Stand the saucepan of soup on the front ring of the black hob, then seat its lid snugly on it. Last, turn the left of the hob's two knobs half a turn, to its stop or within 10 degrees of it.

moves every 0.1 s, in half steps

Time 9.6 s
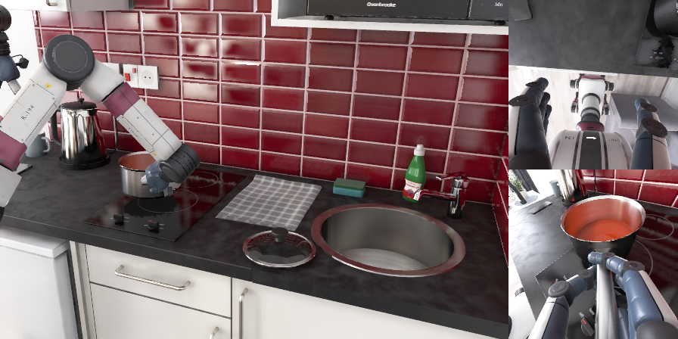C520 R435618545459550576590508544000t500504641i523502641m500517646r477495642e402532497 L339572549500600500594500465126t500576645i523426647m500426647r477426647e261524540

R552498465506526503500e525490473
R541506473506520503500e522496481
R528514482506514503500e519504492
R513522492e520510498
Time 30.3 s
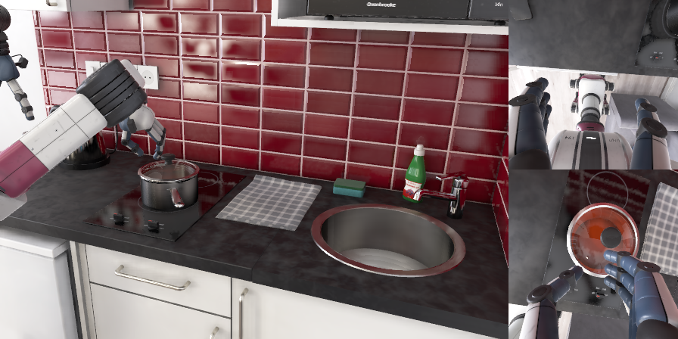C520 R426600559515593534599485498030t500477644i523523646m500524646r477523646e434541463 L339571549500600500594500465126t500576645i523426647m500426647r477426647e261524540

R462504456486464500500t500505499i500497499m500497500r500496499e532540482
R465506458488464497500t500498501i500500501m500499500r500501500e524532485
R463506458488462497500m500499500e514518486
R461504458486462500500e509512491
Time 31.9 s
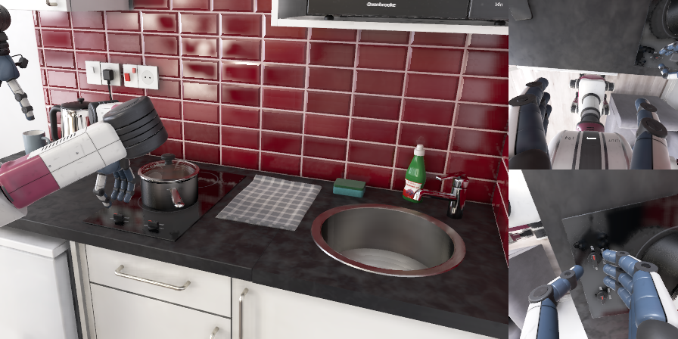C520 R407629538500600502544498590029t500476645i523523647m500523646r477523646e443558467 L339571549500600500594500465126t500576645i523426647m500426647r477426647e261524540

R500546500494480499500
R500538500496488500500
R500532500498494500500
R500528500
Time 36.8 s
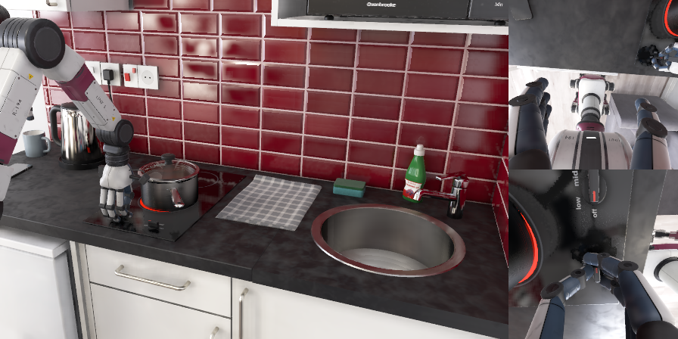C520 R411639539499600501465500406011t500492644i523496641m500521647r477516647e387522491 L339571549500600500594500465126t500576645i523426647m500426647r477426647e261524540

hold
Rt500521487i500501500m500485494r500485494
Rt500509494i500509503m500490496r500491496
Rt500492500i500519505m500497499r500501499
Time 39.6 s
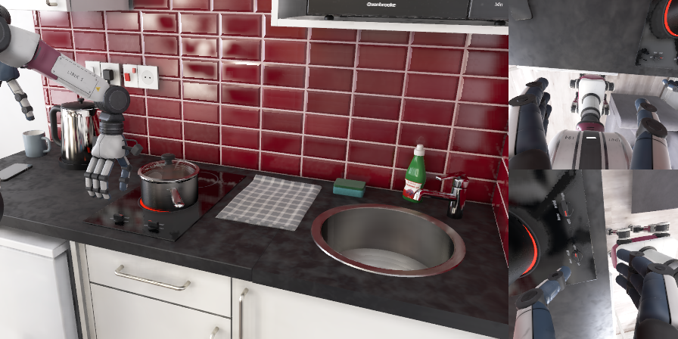C520 R409616529494599485460484410070t500456645i523543647m500543647r477543647e362519490 L339572549500600500594500465126t500576645i523426647m500426647r477426647e261524540

R488462467469500512500
R488464469469500512500
R491470473473500509500
R491476479479500509500
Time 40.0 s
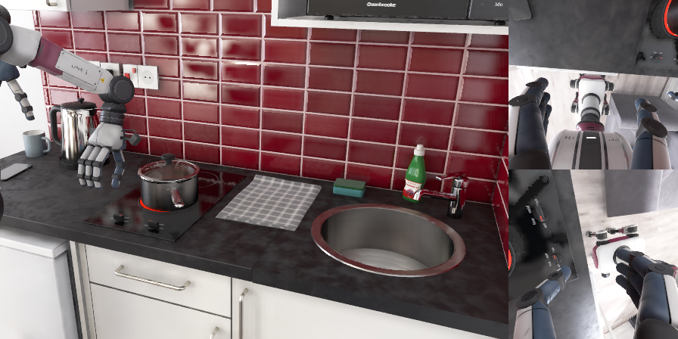C520 R406609523487593466461464415070t500456645i523543647m500543647r477543647e362520492 L339572549500600500594500465126t500576645i523426647m500426647r477426647e261524540

R494484485487500506500
R497490490490500503500
hold
hold
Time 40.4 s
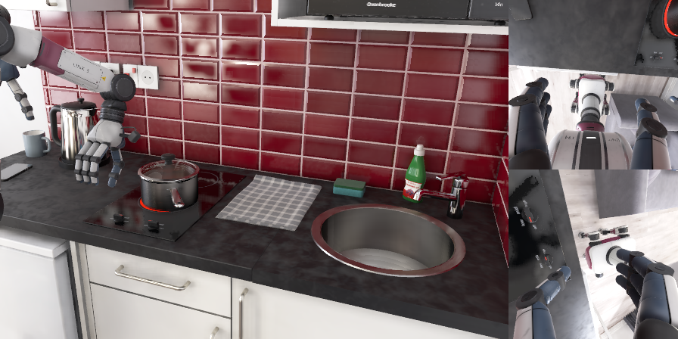C520 R405607521485591460462458418070t500456645i523543647m500543647r477543647e362521493 L339571549500600500594500465126t500576645i523426647m500426647r477426647e261524540

hold
hold
hold
R500500500
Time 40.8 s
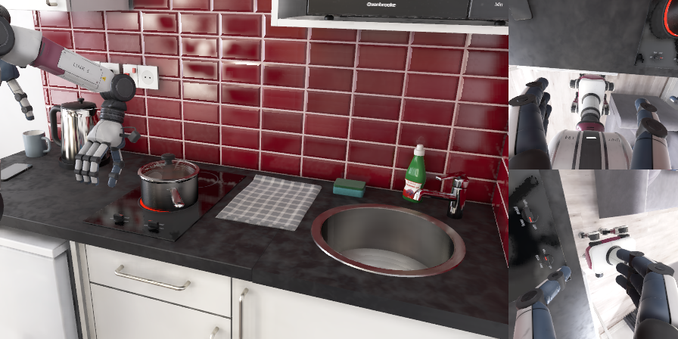C520 R405607521485591461462458417070t500456645i523543647m500543647r477543647e362521493 L339571549500600500594500465126t500576645i523426647m500426647r477426647e261524540

hold
hold
hold
hold
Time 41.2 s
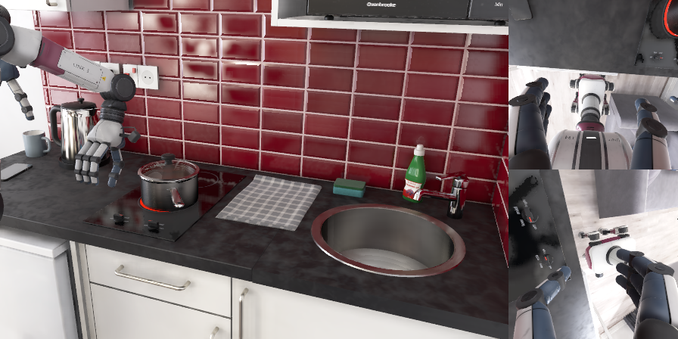C520 R405607521485591461462458417070t500456645i523543647m500543647r477543647e362521493 L339571549500600500594500465126t500576645i523426647m500426647r477426647e261524540

done
